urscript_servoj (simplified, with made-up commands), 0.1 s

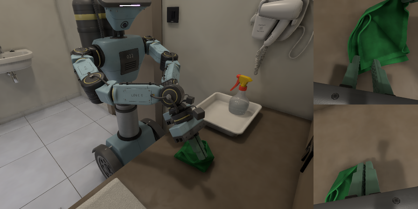R joints 82 23 -73 50 56 -62 -148, 734 -243 835, 62 -4 -79, -4 -100 2, 3. L joints 82 -19 -89 37 53 -58 -130, 629 -161 791, 62 -17 -77, -28 -96 -1, 23. Torso joints 117. Camera 894 -608 1239, -60 63 -50, 73 68 -3
right: servoj([1.4256, 0.3989, -1.2801, 0.8788, 0.9694, -1.0896, -2.5824])
right: rq_move(249)
left: servoj([1.4318, -0.3308, -1.5555, 0.6494, 0.9274, -1.0051, -2.2722])
left: rq_move(202)
set_torso([0.117])

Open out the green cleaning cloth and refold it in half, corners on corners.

right: rq_move(243)
left: servoj([1.4274, -0.3531, -1.5511, 0.6002, 0.9340, -0.9888, -2.2978])
left: rq_move(209)
